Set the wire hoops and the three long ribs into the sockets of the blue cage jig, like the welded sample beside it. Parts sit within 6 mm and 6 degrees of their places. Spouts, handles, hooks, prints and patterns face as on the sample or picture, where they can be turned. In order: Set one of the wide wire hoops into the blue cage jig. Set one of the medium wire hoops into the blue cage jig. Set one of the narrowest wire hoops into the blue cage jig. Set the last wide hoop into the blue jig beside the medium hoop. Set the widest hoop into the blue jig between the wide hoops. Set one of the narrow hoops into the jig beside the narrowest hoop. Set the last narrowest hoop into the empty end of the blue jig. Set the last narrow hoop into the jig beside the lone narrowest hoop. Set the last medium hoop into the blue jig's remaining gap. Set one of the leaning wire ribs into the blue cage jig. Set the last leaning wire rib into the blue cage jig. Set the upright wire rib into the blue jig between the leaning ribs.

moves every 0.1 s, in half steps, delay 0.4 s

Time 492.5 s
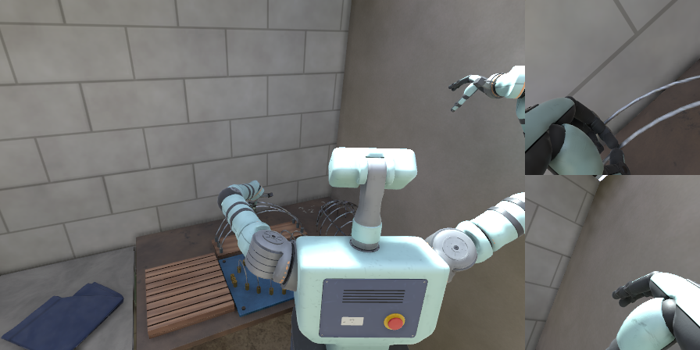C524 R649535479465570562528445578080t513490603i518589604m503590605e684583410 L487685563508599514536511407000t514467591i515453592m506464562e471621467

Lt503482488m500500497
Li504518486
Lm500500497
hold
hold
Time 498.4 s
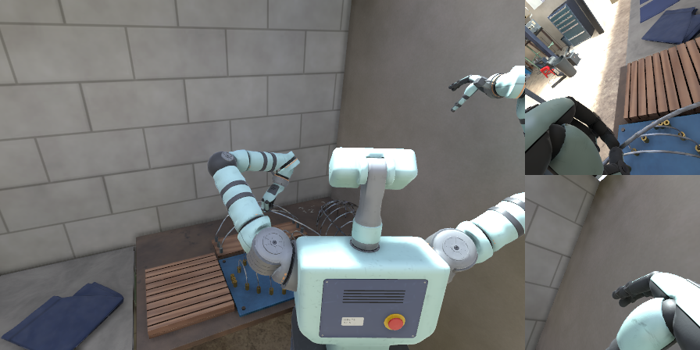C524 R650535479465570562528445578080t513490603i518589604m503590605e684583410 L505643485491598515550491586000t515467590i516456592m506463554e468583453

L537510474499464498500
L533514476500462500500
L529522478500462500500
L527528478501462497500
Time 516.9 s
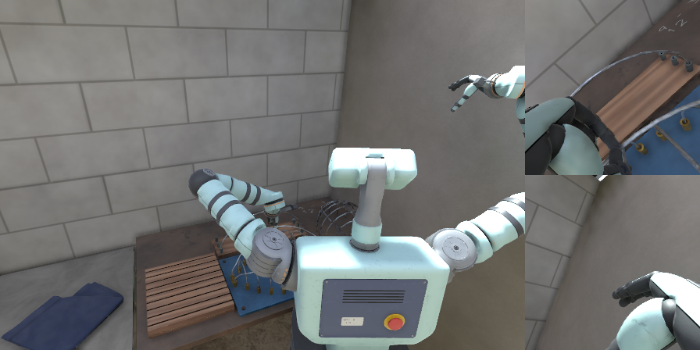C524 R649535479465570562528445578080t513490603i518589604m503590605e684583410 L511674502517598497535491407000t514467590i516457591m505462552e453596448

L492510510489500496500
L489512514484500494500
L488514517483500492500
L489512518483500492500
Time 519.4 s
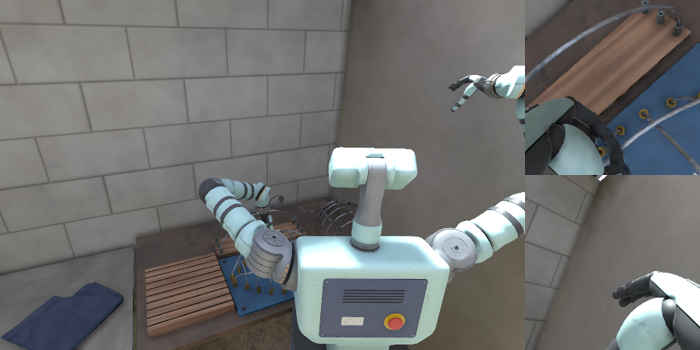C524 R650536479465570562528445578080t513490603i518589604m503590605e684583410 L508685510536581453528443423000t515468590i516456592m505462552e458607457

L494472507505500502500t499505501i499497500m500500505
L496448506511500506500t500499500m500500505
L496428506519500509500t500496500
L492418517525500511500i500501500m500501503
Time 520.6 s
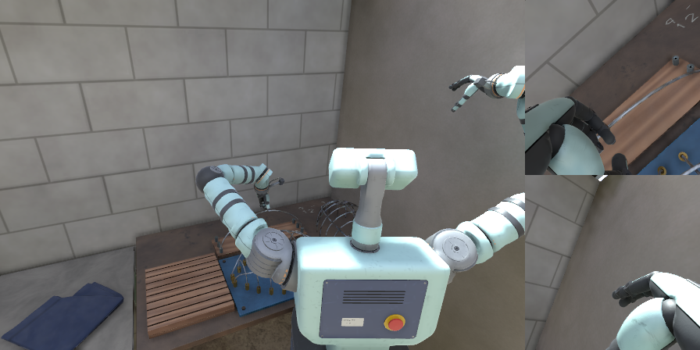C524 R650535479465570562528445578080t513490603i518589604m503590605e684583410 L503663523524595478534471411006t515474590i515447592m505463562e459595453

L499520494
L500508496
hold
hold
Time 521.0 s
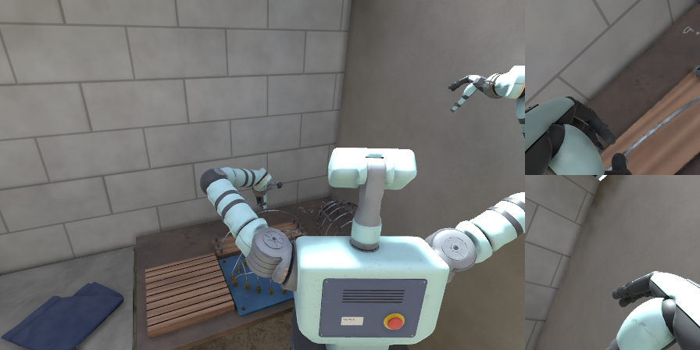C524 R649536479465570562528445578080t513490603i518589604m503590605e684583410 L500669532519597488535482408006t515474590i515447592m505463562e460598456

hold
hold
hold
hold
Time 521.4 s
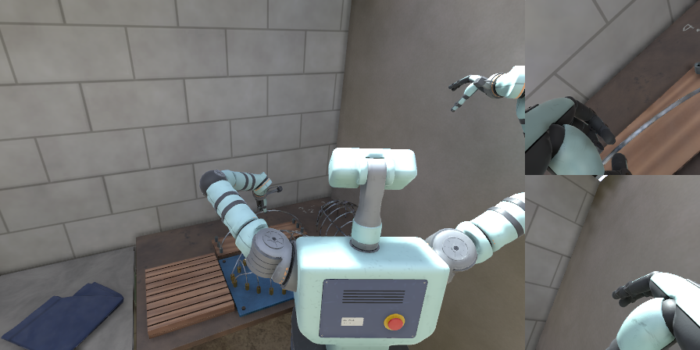C524 R649535479465570562528445578080t513490603i518589604m503590605e684583410 L500672531519598489535483408006t515474590i515447592m505463562e460600456

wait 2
L499500498500498500500t500496500i501505500
L499502498
Li501505500
Lt500497500i500505500
Li500505500
Lt500497500i500505500
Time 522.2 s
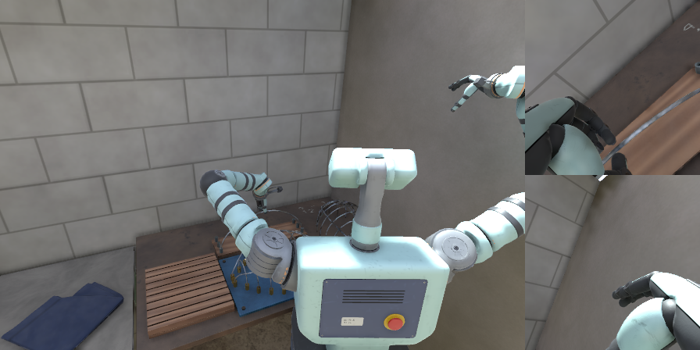C524 R649535479465570562528445578080t513490603i518589604m503590605e684583410 L500673531519598489536483408004t515473591i515449592m505463562e460600456

Lt500496500
Lt501494496i501506496m500500499
Lt502487491i503512490m500500497
Lt503482486i504517485
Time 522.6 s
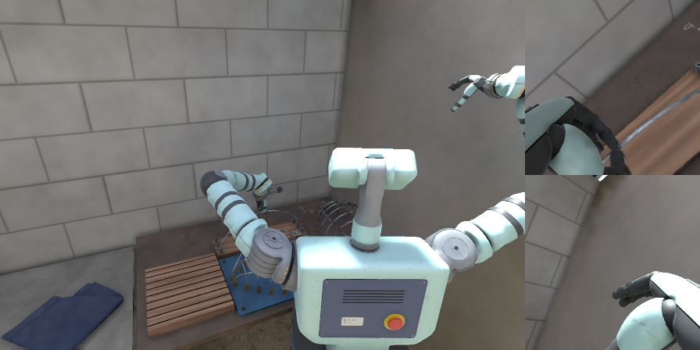C524 R649535479465570562528445578080t513490603i518589604m503590605e684583410 L500673531519598489536483408000t515469591i516454592m505464562e460600456

L499496498t503484488i504516487m500500497
L498488496t503483489i504516488m500500497
L498478496i504517488
L499464498m500500497
L500450496
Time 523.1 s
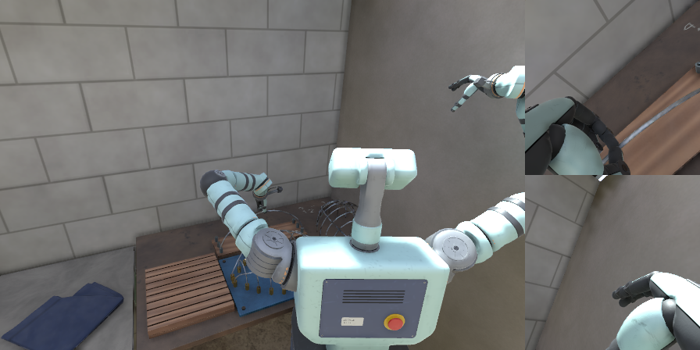C524 R649535479465570562528445578080t513490603i518589604m503590605e684583410 L500673531519598489536483408000t515467589i516456590m505463560e460600456

L506442480
L513442461t503483488m500500498
L521456437
L530472418497500499500
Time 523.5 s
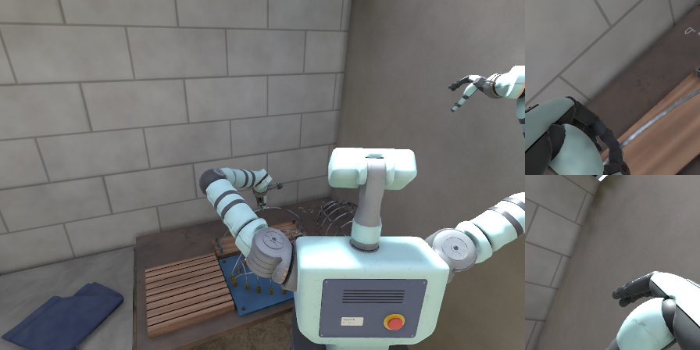C524 R649535479465570562528445578080t513490603i518589604m503590605e684583410 L500667531519598489536483408000t515467590i516457591m506463557e460598455

L535484409m500499498
L535492409497500499500
L535498409
L535500409497500499500
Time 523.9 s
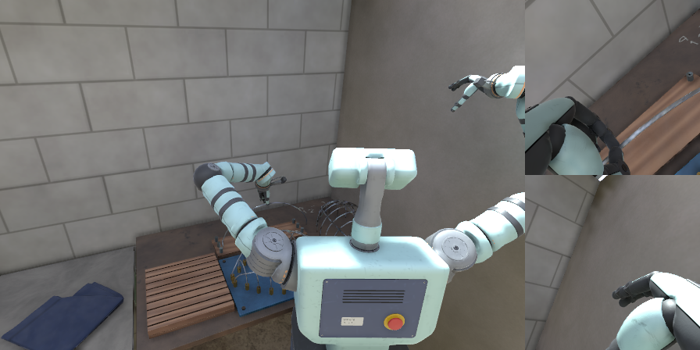C524 R649535479465570562528445578080t513490603i518589604m503590605e684583410 L504657521519598489536483408000t515467590i516457591m506463554e457591450

L531502415
L526506424497500499500e501488493
L520516442e504494500
L514526463e507504510
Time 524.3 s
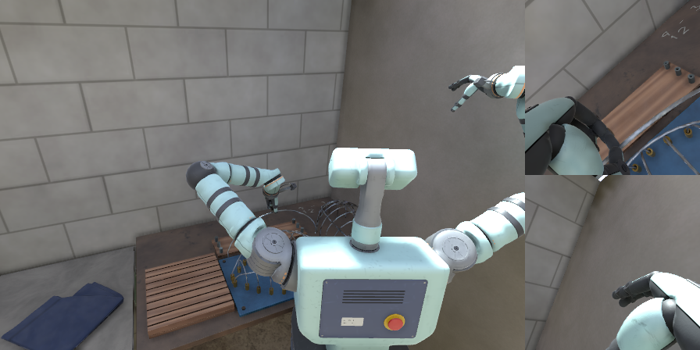C524 R649535479465570562528445578080t513490603i518589604m503590605e684583410 L512656501519597489536482409000t515467590i516457591m506462553e453587444

L507528481497502499500
L501520493
L498510496
hold
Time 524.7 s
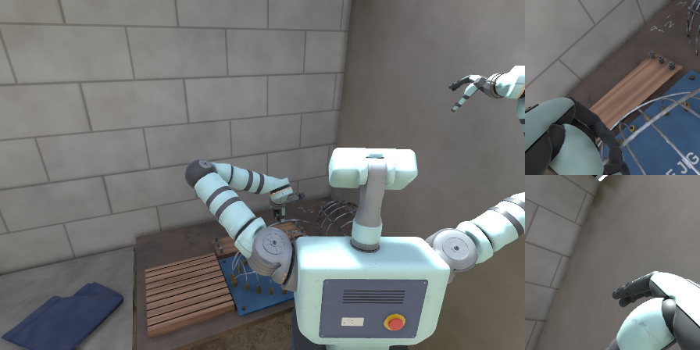C524 R650536479465570562528445578080t513490603i518589604m503590605e684583410 L518659487520597488536481409000t515467590i516457591m506462553e453585442

hold
hold
L500504500
L501510502499500503500
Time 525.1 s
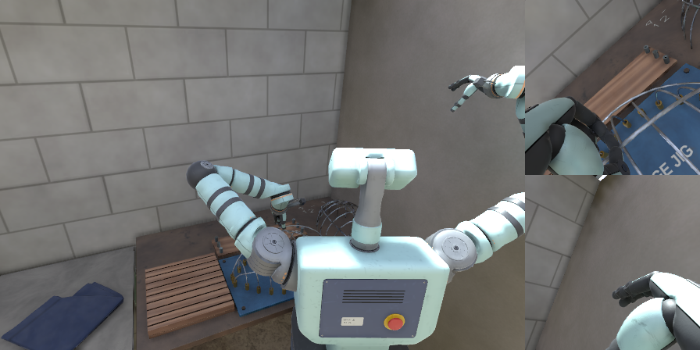C524 R649536479465570562528445578080t513490603i518589604m503590605e684583410 L518663486520597487535480409000t515467590i516457591m506462553e454587444

L501510502
L500508500
L499506498
L498504496
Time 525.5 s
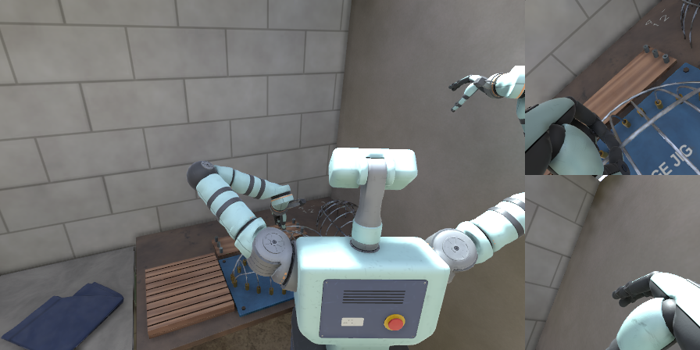C524 R649535479465570562528445578080t513490603i518589604m503590605e684583410 L518664486520597487536480409000t515467590i516457591m506462553e454587444

L498504496
L499506498
L499508498
L498510496
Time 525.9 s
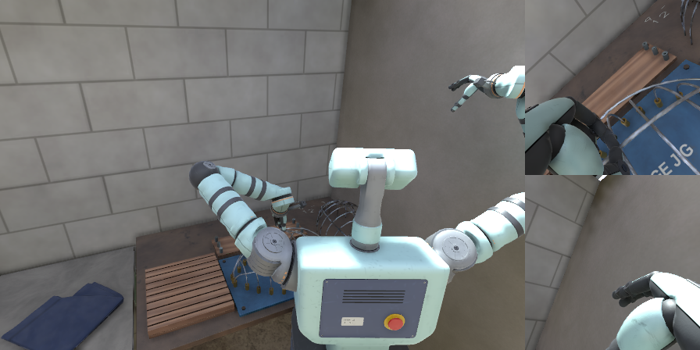C524 R649536479465570562528445578080t513490603i518589604m503590605e684583410 L519666486519597486536480409000t515467590i516457591m506462553e455588446

L498514496
L498516496
L499514498
L499510498
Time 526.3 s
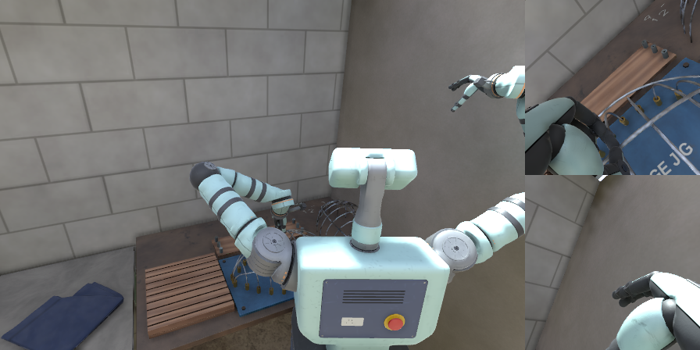C524 R649535479465570562528445578080t513490603i518589604m503590605e684583410 L518669486519597486536480409000t515467590i516457591m506462553e455589447

hold
hold
hold
hold
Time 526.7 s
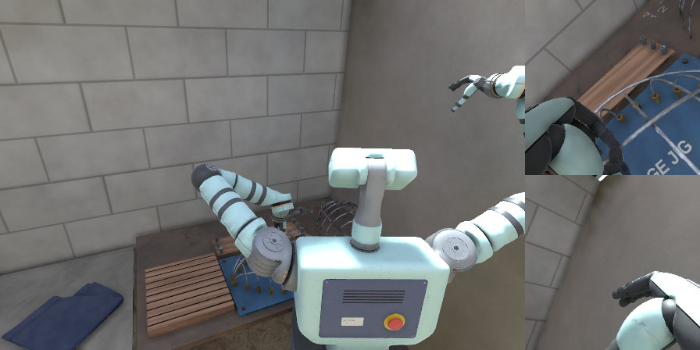C524 R649535479465570562528445578080t513490603i518589604m503590605e684583410 L519672486519597486536480409000t515467590i516457591m506462553e456591448

L499498498t502485490i503514489
L499500498t501493496i501507496
Lt500501500i500500501
Li499499500
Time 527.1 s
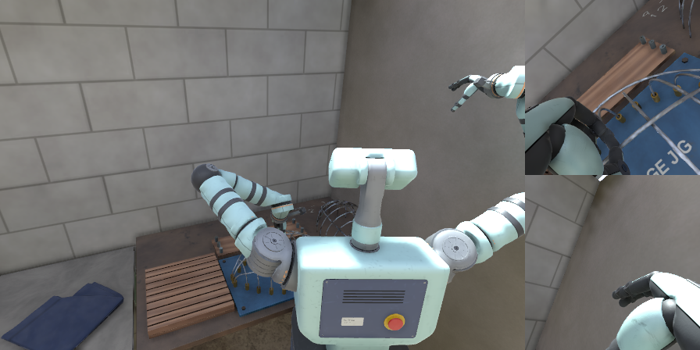C524 R649535479465570562528445578080t513490603i518589604m503590605e684583410 L518673486519597486536480409000t515467590i516457591m506462553e456591448

Lt499502500i497498500
Lt500502500i499497500
L499496498t500505500i499495500
L499492498t500508501i499491499m500501504
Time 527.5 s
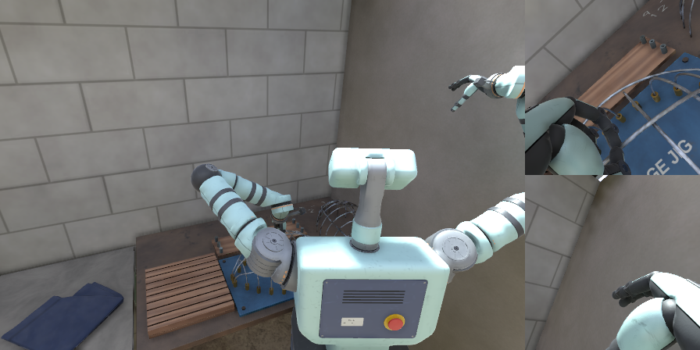C524 R649535479465570562528445578080t513490603i518589604m503590605e684583410 L518673486519597486536480409000t515468590i518457592m506462553e456591449

L497482499t500506500i499493499m500500505
L496468500t499502500i499496500m500500506
L498448501t500499500m500500505
L500428500m500500504
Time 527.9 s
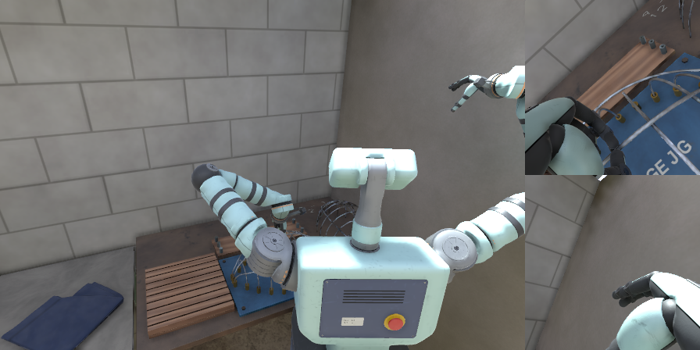C524 R650536479465570562528445578080t513490603i518589604m503590605e684583410 L519673486519597486536480409001t515471590i516452592m506462553e456591449

L499410498m500501503
L495402498
L471410498
L446424498
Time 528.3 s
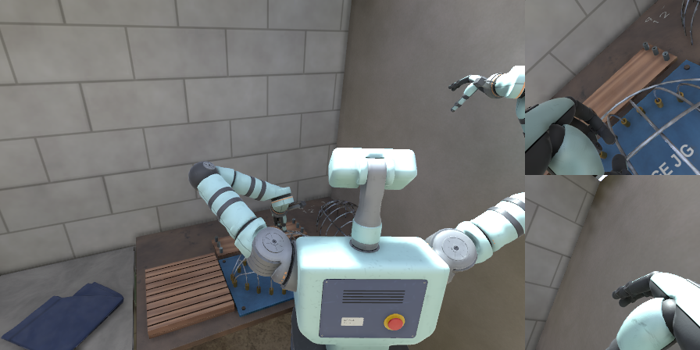C524 R649535479465570562528445578080t513490603i518589604m503590605e684583410 L518662487519597486536480409007t515475590i515447592m506463560e454587444

L431452499e462500443
L427476499
L440488499
L461496501
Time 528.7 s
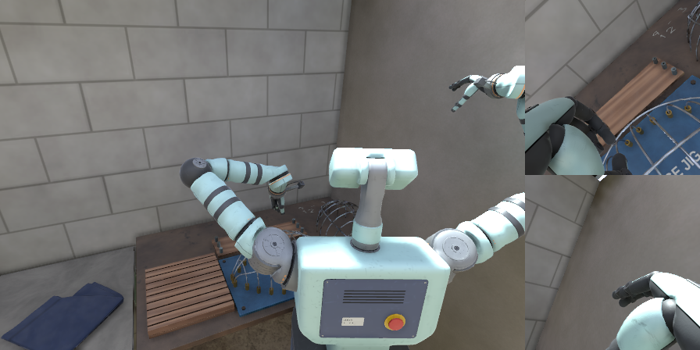C524 R650536479465570562528445578080t513490603i518589604m503590605e684583410 L514645487519597487536480409006t515474590i515447592m506464562e451582436

L482498499
hold
hold
hold
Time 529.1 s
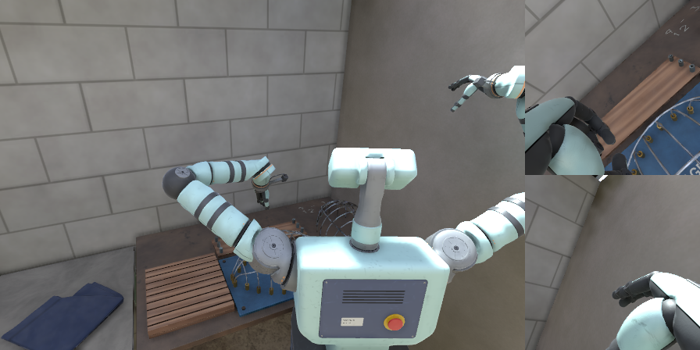C524 R649535479465570562528445578080t513490603i518589604m503590605e684583410 L500640487520597486535480409006t515474590i515447592m506464562e442585423

hold
hold
hold
hold
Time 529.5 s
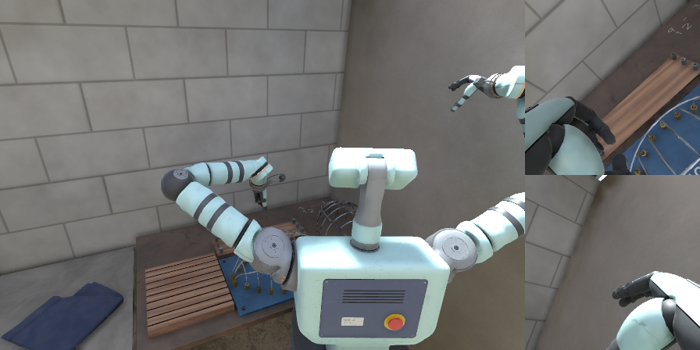C524 R649536479465570562528445578080t513490603i518589604m503590605e684583410 L499640487519597486536480409006t515474590i515447592m506464562e442585423

hold
hold
hold
hold
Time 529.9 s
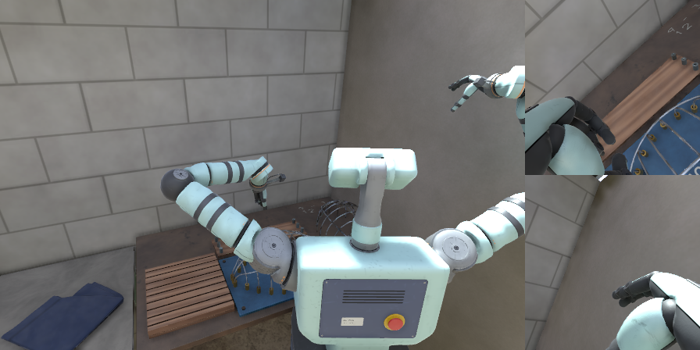C524 R649535479465570562528445578080t513490603i518589604m503590605e684583410 L499640487519597486536480409006t515474590i515447592m506464562e442585423

hold
hold
hold
hold
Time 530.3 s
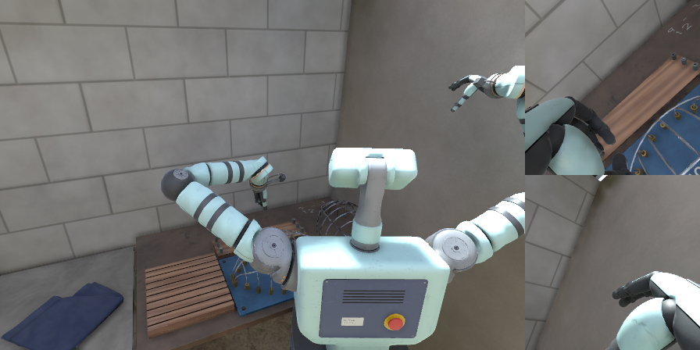C524 R649535479465570562528445578080t513490603i518589604m503590605e684583410 L499640487519597486536480409006t515474590i515447592m506464562e442585423

hold
hold
hold
hold
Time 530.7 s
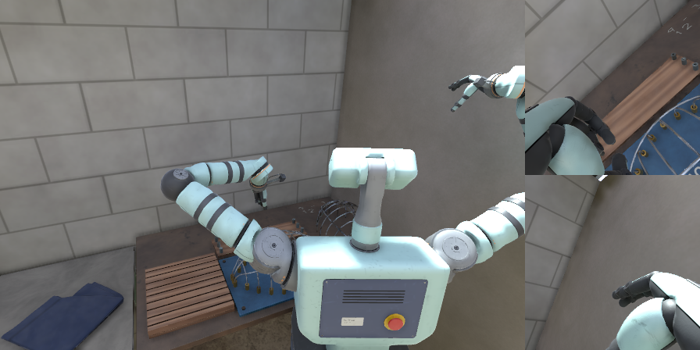C524 R649535479465570562528445578080t513490603i518589604m503590605e684583410 L499640487519597486536480409006t515474590i515447592m506464562e442585423

done
